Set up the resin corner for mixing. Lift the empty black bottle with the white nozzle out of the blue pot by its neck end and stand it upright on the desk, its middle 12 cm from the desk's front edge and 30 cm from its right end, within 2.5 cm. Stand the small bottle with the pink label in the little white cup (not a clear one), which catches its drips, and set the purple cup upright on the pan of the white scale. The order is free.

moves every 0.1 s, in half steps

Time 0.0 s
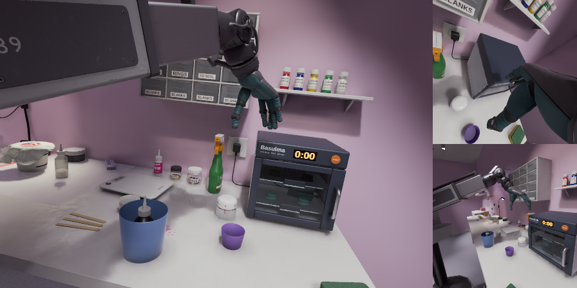C511 R527515401500600500583500556093t515490622i521603619m504605623r487605619l472601598e493472363

R501500499
Rm500499500
Ri498500500m500485501r500493502l500498501
R504500498i496500500m500461494r500464501l501481507
Ri495500500m501442477r501442485l504457503
Rm502449466r503439464l509440482
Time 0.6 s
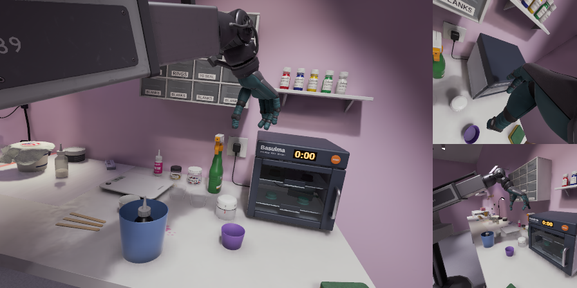C511 R527515401500600500583500556075t515490622i517603619m505556611r487558615l474571605e493473363

Rm502470470r504461462l509452467
Rr503484472l507474470
Rm501497493r501497489l503492483
Rr500499495l502498495
R498508493t500504500i499497501r500499497l501499498
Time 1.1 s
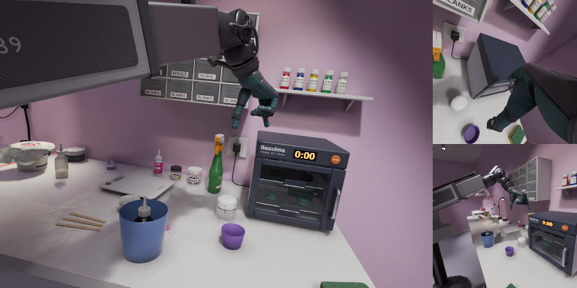C511 R527515401500600500583500556065t515490622i516603619m506537587r491532580l482532572e493473363

R492524482497498500500t500508500i499494502
R485548472494494497500t500510500i499491503
R482570467490492493500t500507501i500493502r500500498l500500499
R481586465488490492500t501524500i501477503m500498496r500499496l501500497
R481594468487488490500t500501500i500499500m499500500r500500499l500501500
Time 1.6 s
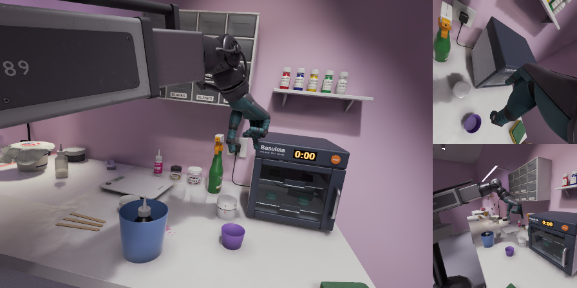C511 R522531394505600493579500562036t515510623i516585623m507536585r491531577l482532569e487484357

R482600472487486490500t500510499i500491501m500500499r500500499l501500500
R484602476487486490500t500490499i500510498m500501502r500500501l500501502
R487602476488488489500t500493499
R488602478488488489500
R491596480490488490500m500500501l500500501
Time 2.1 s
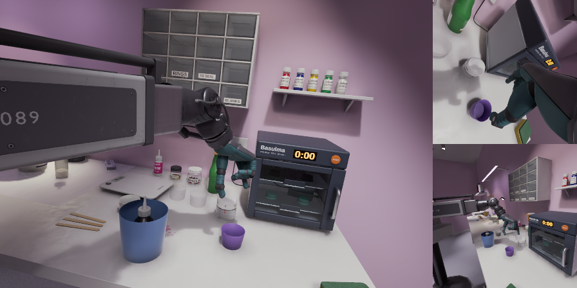C511 R518558387517597483571500570048t515502622i516593621m506536586r491531578l482533570e480507353

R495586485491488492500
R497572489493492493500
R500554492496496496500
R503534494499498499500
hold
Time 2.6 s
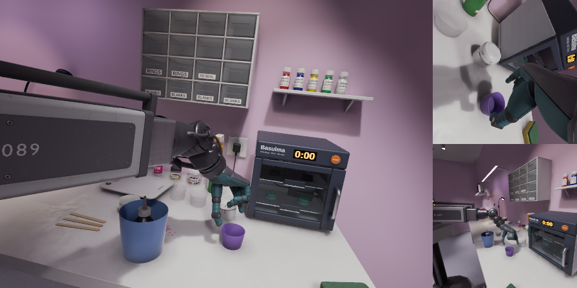C511 R518572385522596480567500574049t515501622i516594621m506536587r491531579l481532571e478521351

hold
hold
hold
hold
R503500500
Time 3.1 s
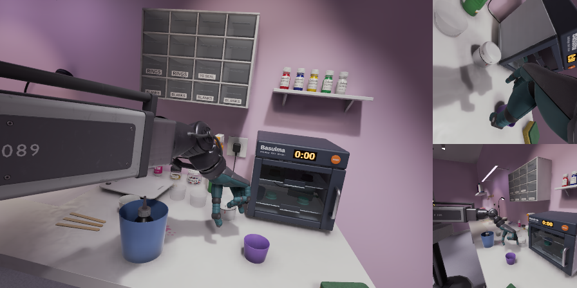C511 R518572385522596480567500574049t515501622i516594621m506536587r491531579l481532571e478521351

R504500498
R504500498
hold
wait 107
R518492492
R536484485499500499500
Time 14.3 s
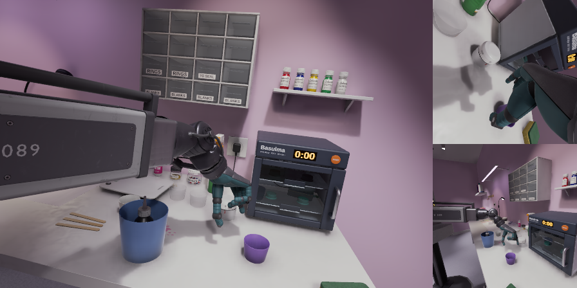C511 R519572385522596480567500574049t515501622i516594621m506536587r491531579l481532571e479521350

R549480478
R550484476497500497500
R540500472496500496500
R526518472493500493500
R516538471
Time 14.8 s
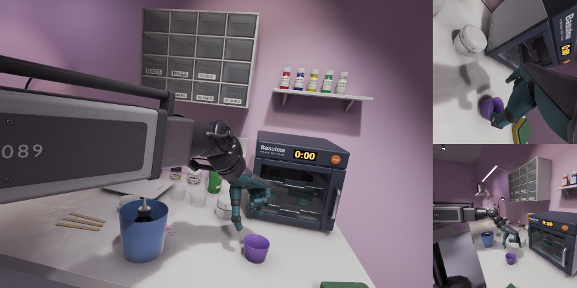C511 R530570378525594477567500574049t515501622i516594621m506536587r491531579l481532571e487520347

R511552474497500497500t500501500i500486502
R507554481t500505500i500484502
R507548487t500508500
R507534493t500510500
R506522497t500510500
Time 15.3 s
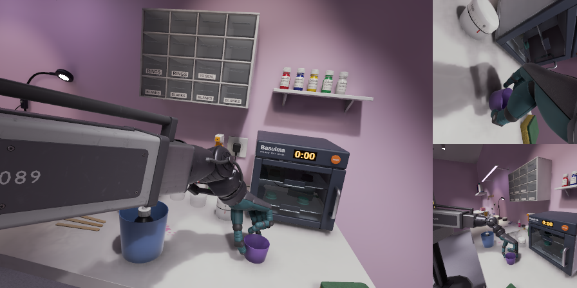C511 R532582374526594476567500574034t515508622i516578623m506536587r491531579l481532571e488530344

R503512497t500508500
R501504499t500498500i500497500r500500499
Rt500501500i500492500m500499497r500499497l501500498
Rt500499500i500501500m499500500r500500499l501500500
Rt500503500i499503500m500500501
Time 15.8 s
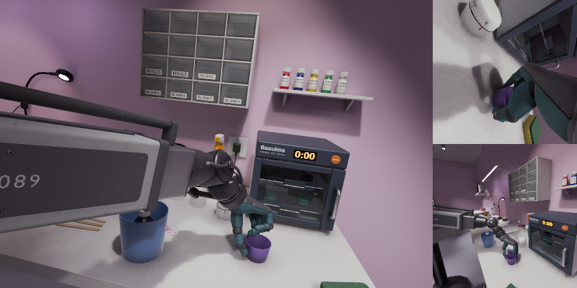C511 R532584374526594476567500574027t515513622i516574623m506536585r491531577l482532569e488531344

Ri500496500m500500501
Rt500503500i500502500
Ri500502500
Rt500505500i500502500
Rt499500500i500503500
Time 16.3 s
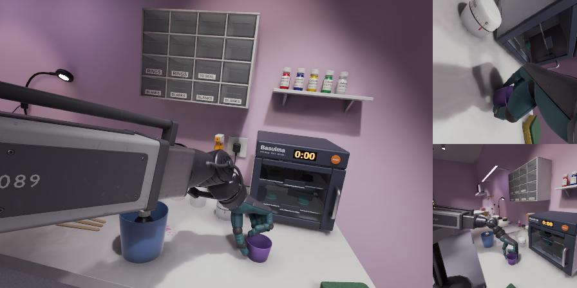C511 R532584374526594476567500574025t515516622i515578623m506536587r491531578l482532570e488531344

R501496499t500495500i500506500
R504492498t500490500i500509499
R507492496t500489500i499510499
R508492494
R510492493
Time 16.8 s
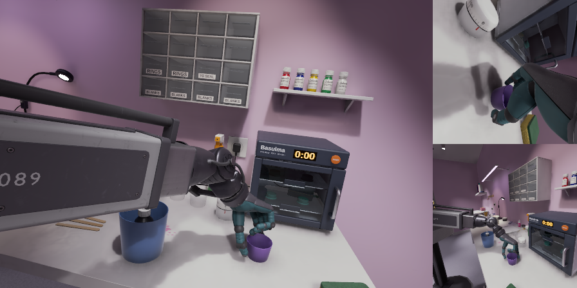C511 R533582373526594476567500574041t515506622i515589622m506536587r491531578l482532570e488530343

R510494493501500499500t500499500i500501500
R510496493t500501500i500499500
R510498493t500505500i500496501
R508498494t500508500i500492501
Rt500510500i500494501
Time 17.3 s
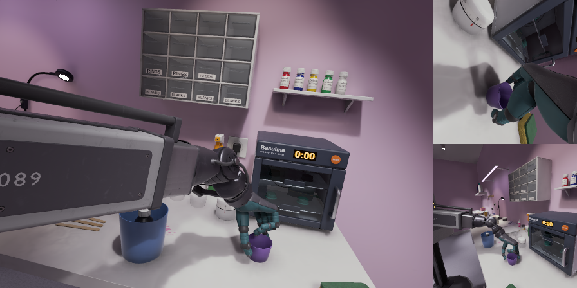C511 R535581371527593476567500574037t515509622i515586623m506536587r491531578l482532570e490529342

Rt500508500i500496500
Rt500498500i500499500
Rt500499500i500494501m500500499r500500498l500500499
Rt501504499i501489500m500498496r500499496l501499497
Rt501508499i501489500m500498496l502499496
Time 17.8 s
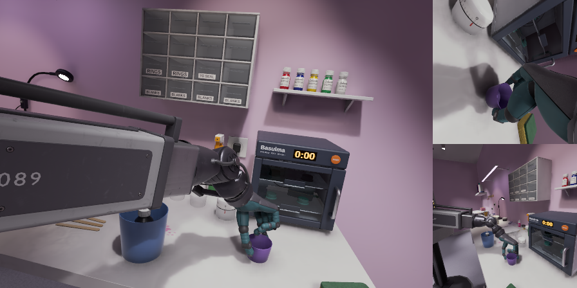C511 R535581371527593476567500574032t515510622i515580623m506535585r491531577l482532569e490529341

Rt501511499i501490500m500498496r500499496l502500496
Rt501515498i501489499m500498496r500499496l502500496
Ri500489499m500499496r500499496l501499496
R494488506m501499496r500499496l501499496
R485468513499500501500t500513498i500488499m501499496r500499496l501499496
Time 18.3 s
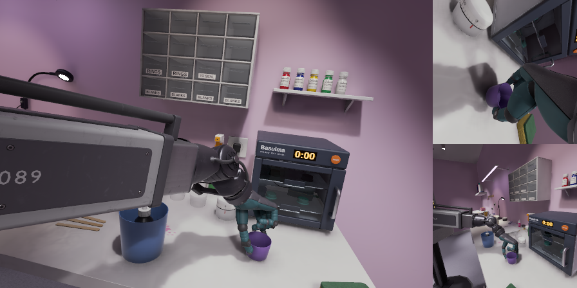C511 R534579372526593476567500574028t515512622i515579623m507533578r492529571l484530561e489528342

R465452531499498501500m500499496r500499496
R445448550499496501500m500499496r500499496l500500498
R429450563500494500500
R421458569500494500500t501512498m500500497r500500496l500501499
R416466571500494500500
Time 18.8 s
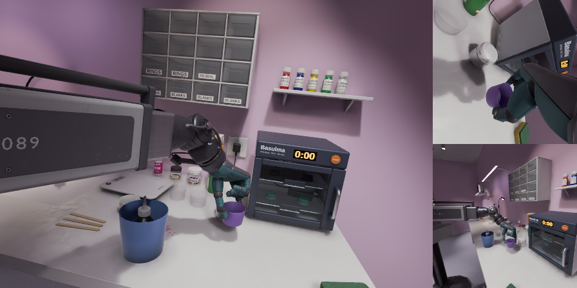C511 R517567386527593477564500577028t515512622i515579623m507532573r492528566l483531558e477518352

R416474574500494500500
R414482576500494500500m500501498r500500497l500500499
R414486576501492501500
R413488574501492501500
R413490574500494503500
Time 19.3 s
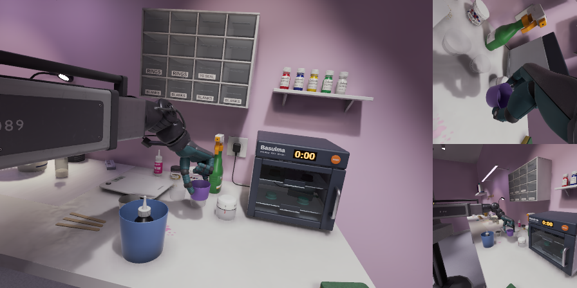C511 R494562406529593478559500580028t515512622i515579623m507533571r492528564l483531556e460514367

R414494576500494503500
R413494577501492501500
R414496576501492501500
R414498576501492501500
R414504576501494501500
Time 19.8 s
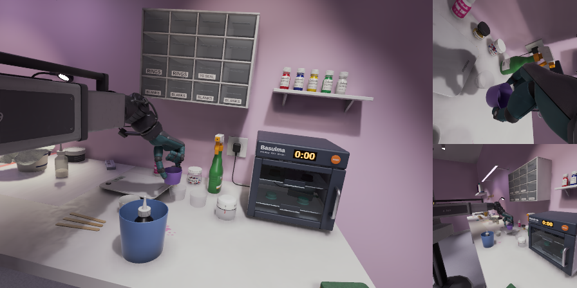C511 R470561426530593480554500584028t515512622i515579623m507533571r492528564l483531556e442513384

R414510576500494500500t500512498m500500499
R416520574499494501500
R417530573500492503500
R424536566501494501500
R435540557501496501500
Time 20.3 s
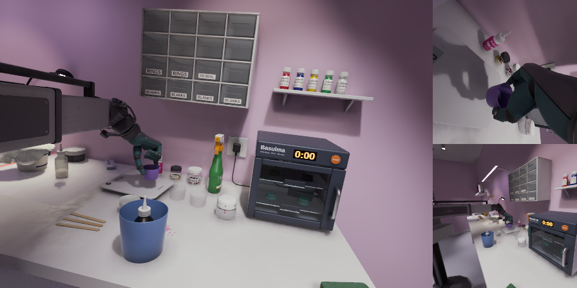C511 R448568445531593481550501587028t515512622i515579623m507533570r492528564l483531556e424518402

R453538541501496501500
R472536526
R489522512
R497510503
Rt499512498i502488499
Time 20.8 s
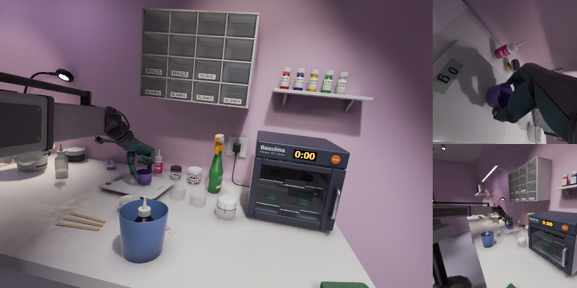C511 R443575450531593482549500587028t515512622i515579623m507533570r492528564l483531556e418524408

hold
hold
R501502499
R499506499
R497510497
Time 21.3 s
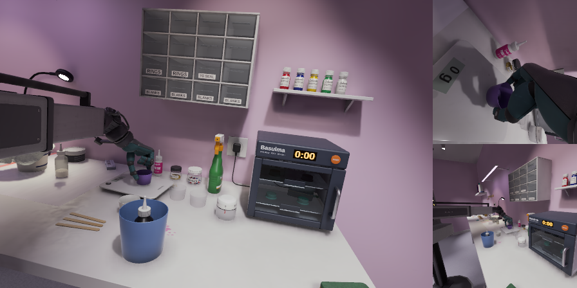C511 R442575450531593482549500587028t513513622i516578623m507533570r492528564l483531556e418525408

R497510497
R500510497t502512498
R500508497
R503498500
hold
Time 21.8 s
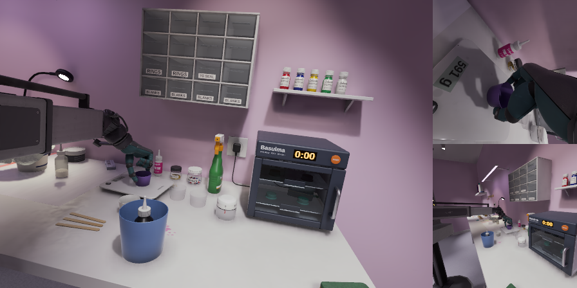C511 R442577449531593482549501587027t514513622i516578623m507533570r492528564l483531556e417526407

hold
hold
hold
hold
R503500500500498500500t501509499i500491500
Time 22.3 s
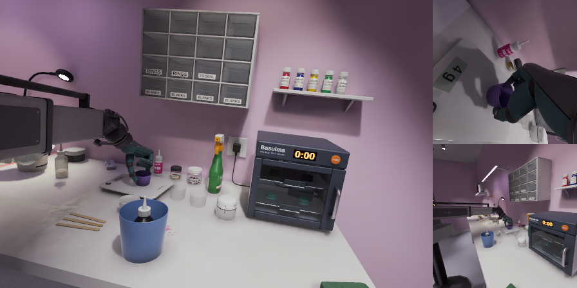C511 R442577449531593482549500587027t514513622i516578623m507533570r492528564l483531556e417526407

Rt501503500i500496500
R501500499500496500500t500499500i500501500r500499500
Rr500500499
R503500500500496500500r500501500
Rt500499500i501500500r500501500
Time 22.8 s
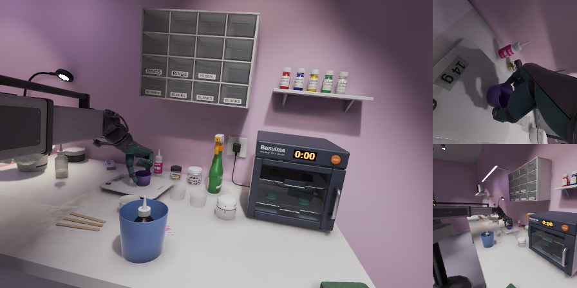C511 R442577449532593483546500589030t515512622i516581623m507533570r492529565l483531556e418526407

Rt500497500i501502500
Rt500493500i500508500m500500504r500500503l500500502
Rt500491499i499511499m500502509r499501507l500500505
Rt500491500i499510499r499501505l500501510
R501498499t500496500m499503509r499502509l499502509
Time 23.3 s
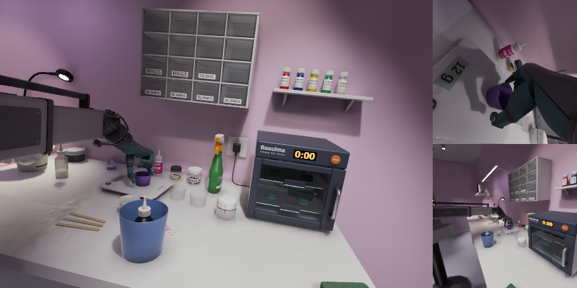C511 R442577449532593483546500589047t515501622i516592622m507534578r491530571l483531563e418526407

R499484501t500499500m499502508l499501508
R494466506499500499500t501502500i500499500m500502508r500501505l500501507
R489448512497494494500t500505500i499495501m500501505
R485438519495484487500t500508500i499492501
R484428532495476485500t500510500i500491501
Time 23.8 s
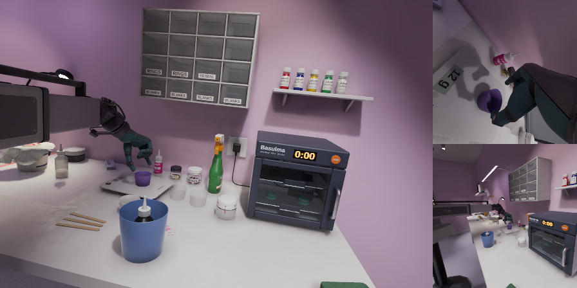C511 R439565452538591484539500592040t515507622i515587622m506536587r491531578l482532570e415519408

R484426546494472483500t500509500
R489428561494472480500t500507500i500494500
R492436572494470480500t500505500i500495500
R499454582497470480500t500496500i500495500
R506472586497470480500t500501500i500490500m500499497r500500497l501500498
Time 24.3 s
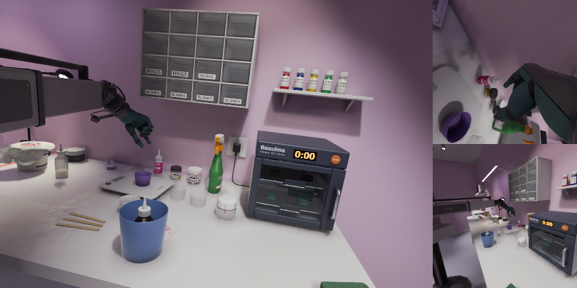C511 R437549471557582492514500599029t515513622i515578623m506536587r491531578l482532570e410507420

R515498583498472482500t500497500i500499500m500501500r500500499l500501500
R520520572501474484500t500503500m500500501
R521534548503480489500t500503500r500500501
R518536525501488493500l500500501
R513526510501494496500
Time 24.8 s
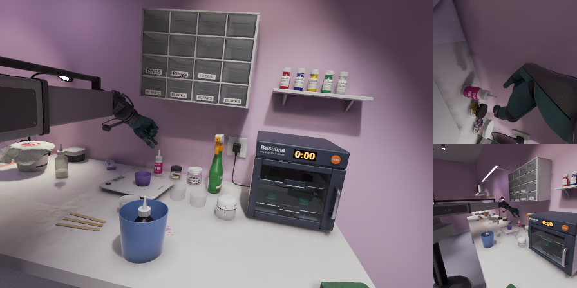C511 R441555485567575502497501600026t515516622i515578623m506536587r491531578l482533570e413514431

hold
hold
hold
R508518500
R516538501i500498500
